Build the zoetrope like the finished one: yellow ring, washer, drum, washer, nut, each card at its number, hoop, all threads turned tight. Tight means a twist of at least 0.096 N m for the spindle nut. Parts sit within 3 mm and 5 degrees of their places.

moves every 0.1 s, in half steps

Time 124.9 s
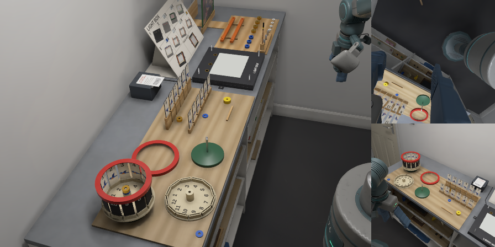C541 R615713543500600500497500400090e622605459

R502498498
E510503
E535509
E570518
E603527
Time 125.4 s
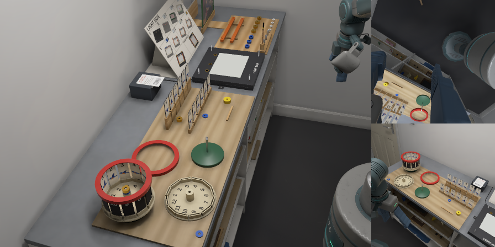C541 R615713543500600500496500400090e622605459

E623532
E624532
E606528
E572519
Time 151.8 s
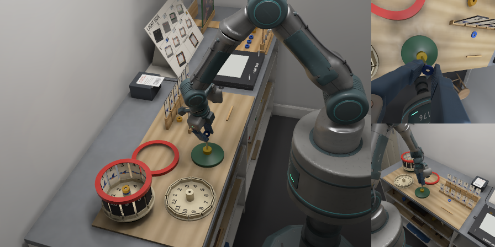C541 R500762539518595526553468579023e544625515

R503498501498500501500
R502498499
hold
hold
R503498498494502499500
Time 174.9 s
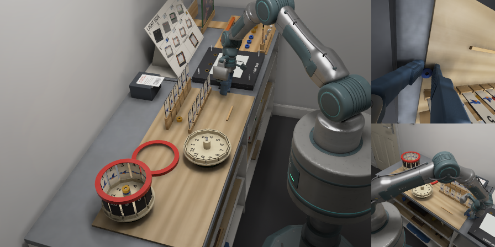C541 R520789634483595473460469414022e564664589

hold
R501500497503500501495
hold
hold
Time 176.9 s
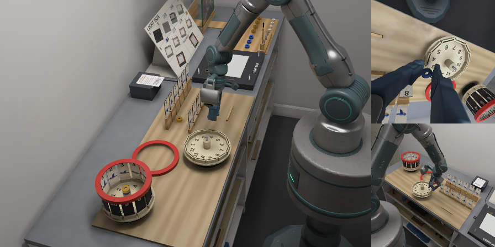C541 R504759552487595472472469409021e558622541

R477468385498494501500
R479474402498494501500
R485486425
R490500447
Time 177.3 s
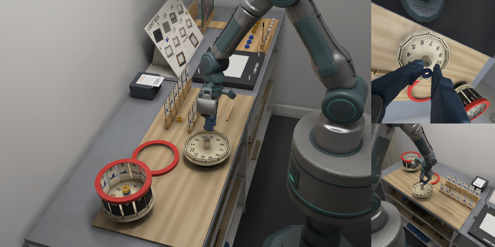C541 R500755534488595471475469408021e559617530

R496512470
R499516488
R501512498
R502504499
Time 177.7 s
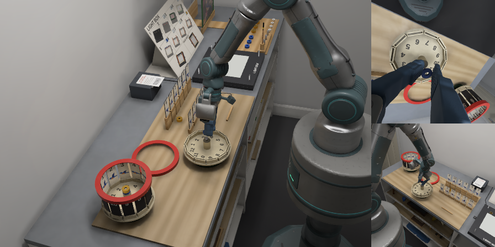C541 R499758531488595470475468409021e556619529

hold
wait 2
R502510499
R502522499
R502530499
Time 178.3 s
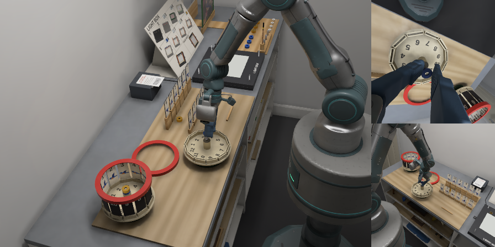C541 R499760531488595470475468409021e555620530

R502528499
R504526499
R502520499
R502516499
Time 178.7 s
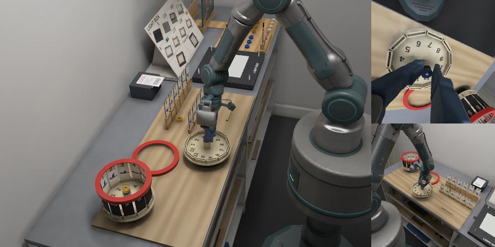C541 R499766532488595470475468409021e551623532

R501514498
hold
hold
R501500498498498501500
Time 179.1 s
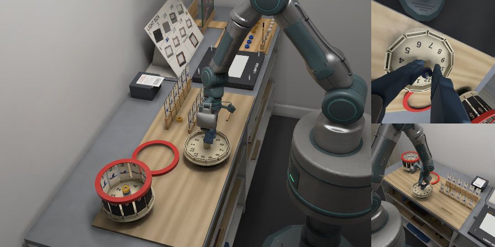C541 R499768532487595471475468409021e550624532

hold
hold
hold
R501500498500500500511
hold
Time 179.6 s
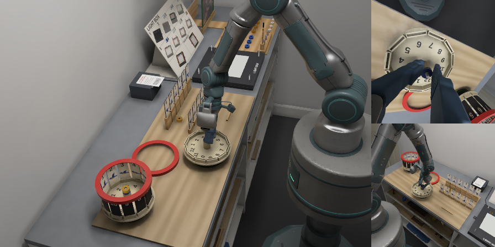C541 R499768532488595470475468409021e550624532

hold
hold
hold
hold
hold
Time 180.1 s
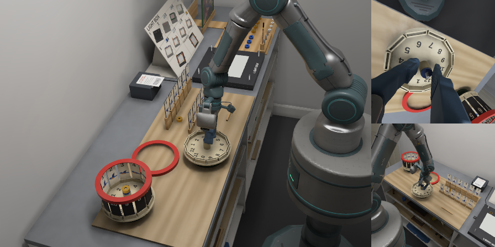C541 R499768532488595470475468409032e549624532

hold
R501484498
R499470498500500500503
R494454508502500501500
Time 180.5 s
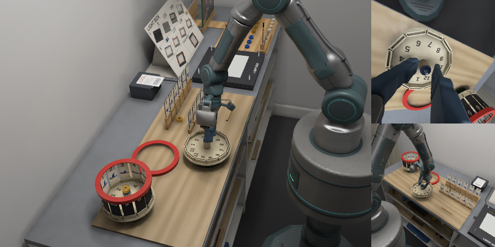C541 R499765532488595470475468409035e551623532

R485448527504502501500
R467458561511504501500
R452474593513504501500
R440490614517504501500
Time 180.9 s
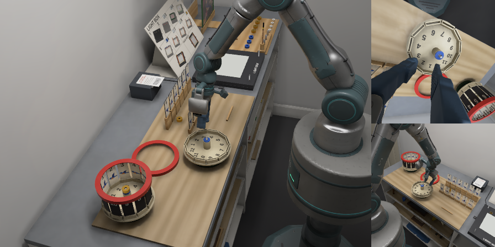C541 R492758546486596477474474407035e554621533

R436496621517504501500
R437500622519504500500
R437504622520504502500
R440520615520504502500
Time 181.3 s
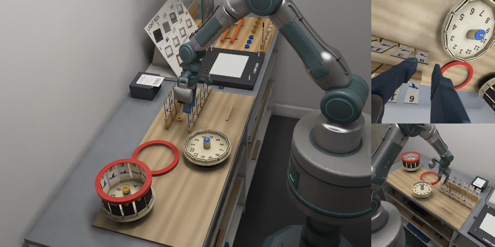C541 R478758571486598489471485405035e548629541

R447540603518504503500
R459564581513504502500
R472580555509504503500
R486580528507502502500
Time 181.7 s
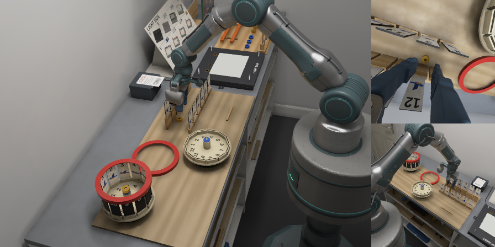C541 R470772586485599496469492405035e540642550

R495568510
R500546500
R501528497
R503512497
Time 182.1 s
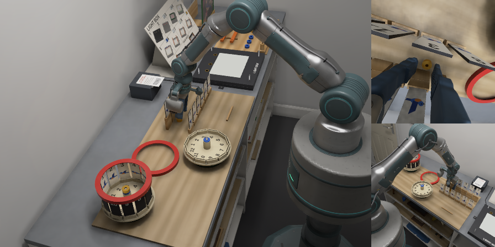C541 R470781587485599498469493405035e536648552

hold
hold
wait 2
R499514498
R499530498
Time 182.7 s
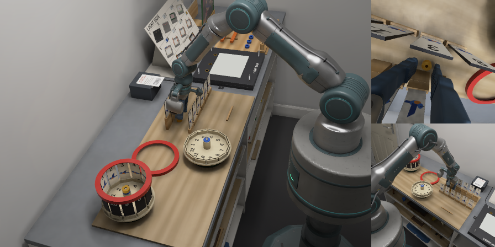C541 R470782587484599498469493405035e535649553

R501538497
R504528499
R504514499
hold
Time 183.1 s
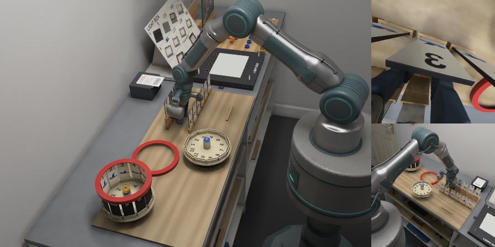C541 R470788587485599498469493405035e533654554

R501498497
R501498497500500500465
hold
hold
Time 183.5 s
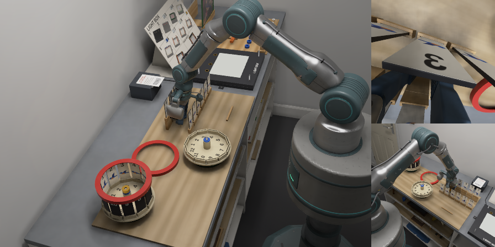C541 R470788587485599498469493405026e533654554

hold
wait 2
R501482497
R501464497
R502430499
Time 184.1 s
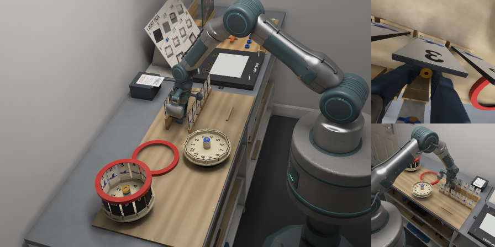C541 R470786587485599498469493405026e534652554

R503408497500498500500
R505398490500486500500
R510406480500470500500
R520424463500440500500
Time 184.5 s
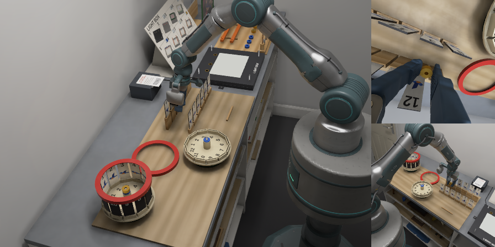C541 R470768585484599497478493403026e540641549

R530442446500414498500
R537460435500396498500
R540468430500390498500
R542472430500388500500
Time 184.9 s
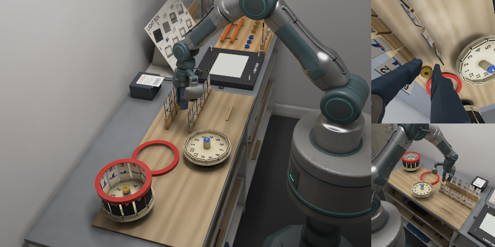C541 R477759573490599488543494410026e545633544

R541470431498388499500
R541472433498388499500
R541472432500388497500
R541472433502388499500
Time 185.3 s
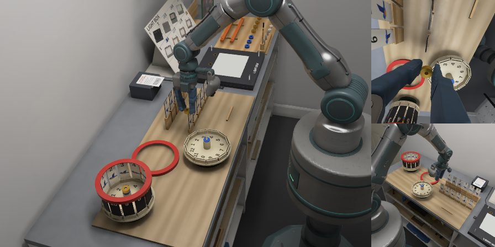C541 R485754560501599485594493466026e548628537

R541470433500388500500
R540472437500390498500
R538472439500394498500
R533474444500406500500
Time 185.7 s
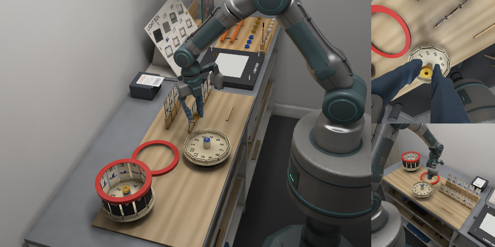C541 R493748548512599491591493541026e551622528

R530478452498418499500
R524484463498436499500
R518494473498452499500
R510516482500470500500
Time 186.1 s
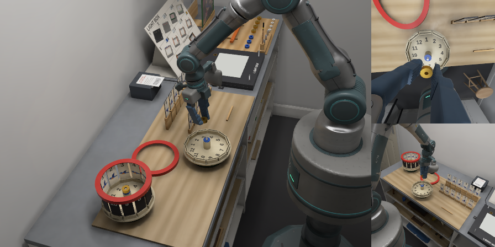C541 R498746540515599497562493578026e555618522

R507534489500484500500
R504538495500494500500
R503526498
R502512499
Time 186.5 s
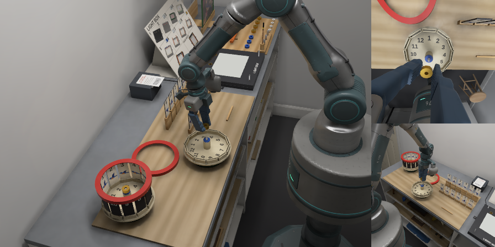C541 R498752539516599498556493583026e551620522

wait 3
R502498499
hold
hold
R503508501
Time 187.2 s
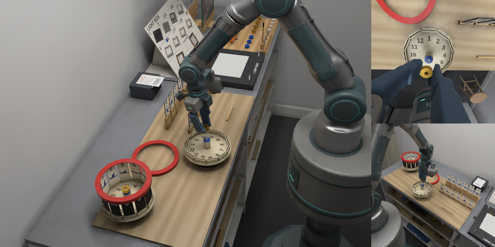C541 R498753539516599498556493582026e551621522

R503518501
R503532501503498501500
R503536501
R506532501503500501500
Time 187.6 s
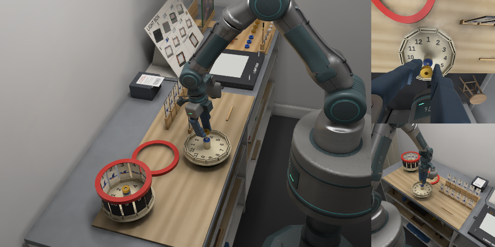C541 R498760539516599499555492583026e547623523

R504522502502500499500
R503516501
R502516499
R502510499
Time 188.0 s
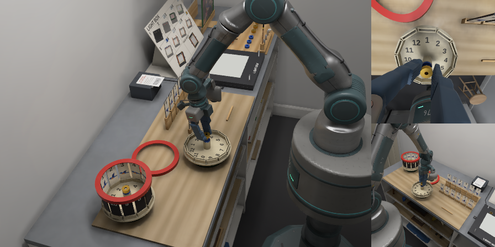C541 R498764539516599500555491583026e544626524

hold
R502498499
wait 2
R502500499
R502502499500504500500
R503502498500516500500
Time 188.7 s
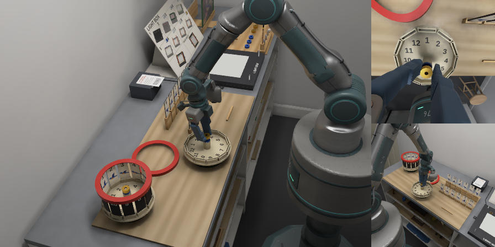C541 R498765539516599500556491582026e544626524

R508500497501536502500
R509498496501566502500
R512498492500592500500
R512498489500610500500
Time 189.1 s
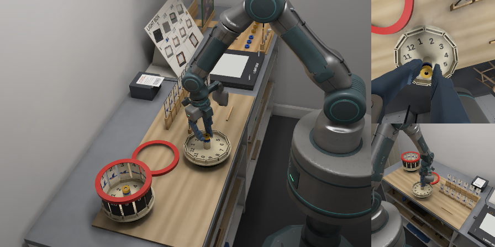C541 R500765539514599493584491553026e545626526

R512498488500616500500
R509498486500618500500
R506498485500618500500
R503498484500620500500
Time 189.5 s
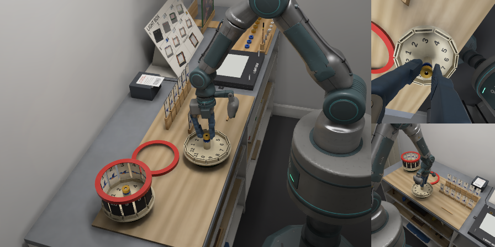C541 R501765536505599485596491475026e549623528

R500498485500620500500
R497498486500618500500
R494498487500618500500
R492498488499618502500
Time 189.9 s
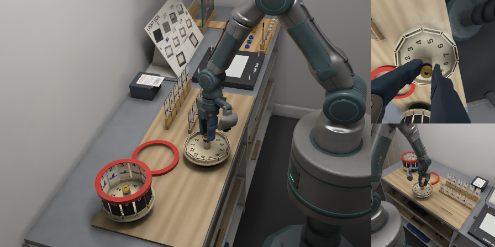C541 R501765533492599487546492412025e552621526

R491498491499616502500
R489498495499608502500
R490498497498598500500
R490498499498592502500
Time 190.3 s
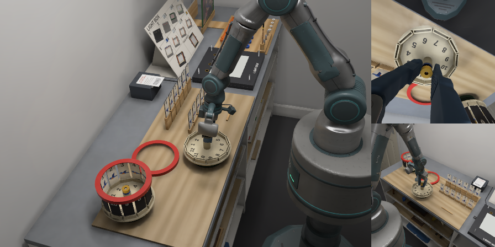C541 R498765532485599496473492404025e553619522

R492498500499586502500
R492498502498584501500
R492498503498584501500
R493498504499584501500
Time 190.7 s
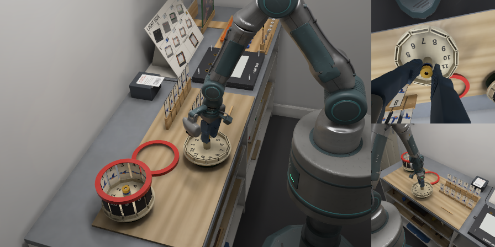C541 R496765532485599505424492436025e552620519

R493498505499584502500
R494498506499592502500
R494498508499602502500
R497498512500610502500
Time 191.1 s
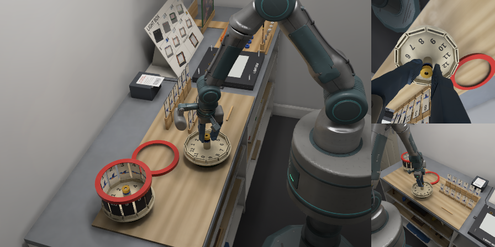C541 R494765534491599513401492493025e549621517

R499498512500614502500
R502498514500618502500
R505498513501620502500
R507498512501614502500
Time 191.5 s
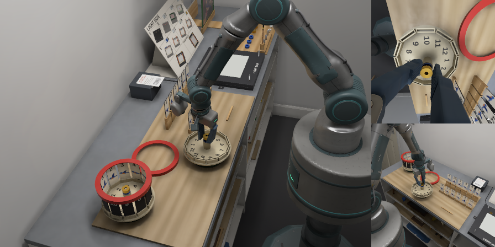C541 R494765537503599515427492568025e545624518

R508498509501602501500
R508498506502580501500
R507498504502554501500
R504498501502530501510
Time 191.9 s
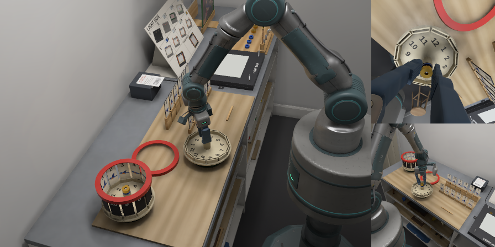C541 R496765539511599511475492597025e544625520

hold
R502498498502504500500
hold
hold
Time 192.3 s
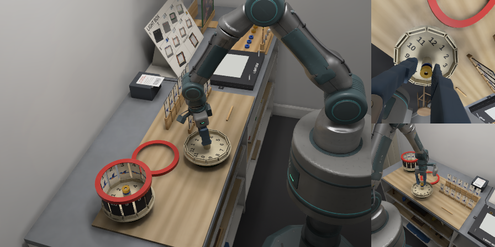C541 R496765539511599511482491598036e543626520

hold
R504498499497498504500
R506498499493498507500
R508498501488496512500
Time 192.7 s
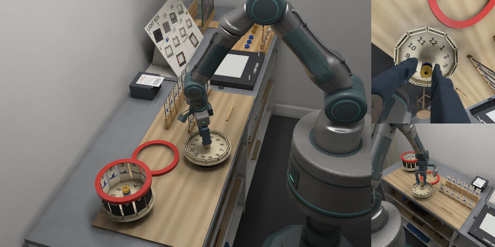C541 R496765539508599508481494598036e544625521

R509498504485496515500
R507498504487498514500
R504498503492496509500
R498498498495484503500
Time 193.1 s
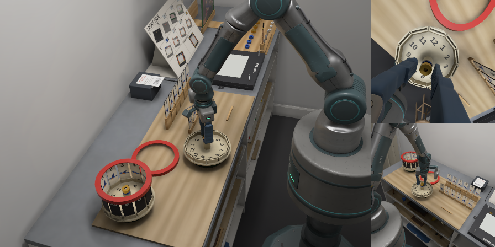C541 R497766540501600500478500598036e548623524

R497498497498466502500
R495498495500434502500
R492498493502408501500
R490498489500390500500
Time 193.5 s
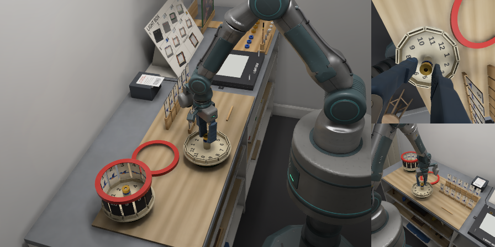C541 R495766539500600500434500576036e547623524

R491496486500384500500
R495496483500380500500
R497496483500380500500
R500498483500382500500
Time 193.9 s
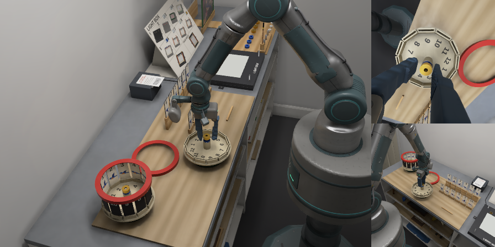C541 R494766536500600500400500503036e547624522

R504498483500382500500
R507498483500382500500
R511498484500382500500
R514498487500382500500
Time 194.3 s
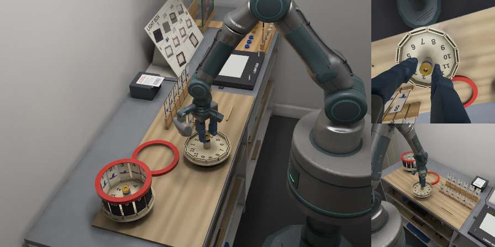C541 R495766533500600501430500429036e547623520

R516498490498380499500
R518498493499380498500
R518498496500382500500
R518496499500382500500
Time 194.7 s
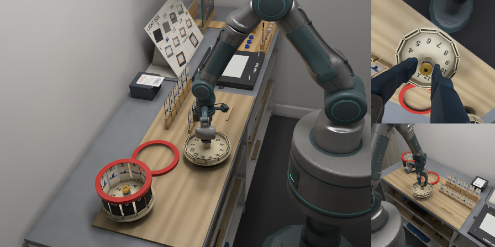C541 R498766532500600500505500400036e548622520

R518496503500382500500
R517498507500380498500
R514498508500382500500
R512498510500382500500
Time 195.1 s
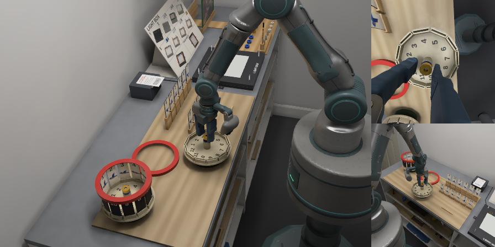C541 R501766533500600500577500436036e550621521

R510498513500382500500
R507498514502380499500
R504498516502380499500
R501498516500380500500
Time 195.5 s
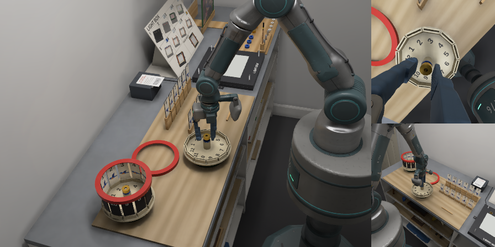C541 R502766536500600500599500513036e550621522

R497498516500384500500
R495498513500394500500
R494496508502408501500
R493496503502434501500
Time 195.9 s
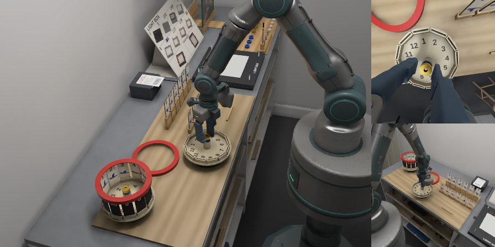C541 R500766539500600500567500574036e550622524

R494498497500458500485
R497498497500480500500
hold
hold
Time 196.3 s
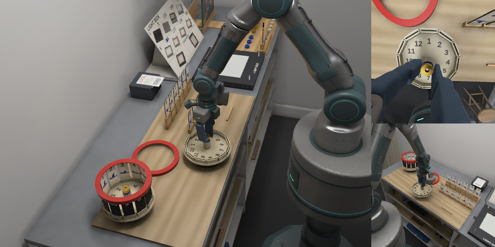C541 R499766538500600500556500583026e549622524

R503498498500500500500
hold
R503498498500500500492
hold
hold
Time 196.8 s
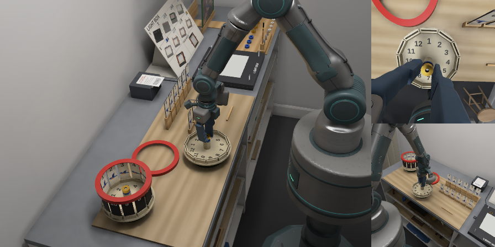C541 R499766538500600500556500583026e549622523

R503498498500516500500
R505498494500536500500
R507498492500568500500
R506498489498592501500
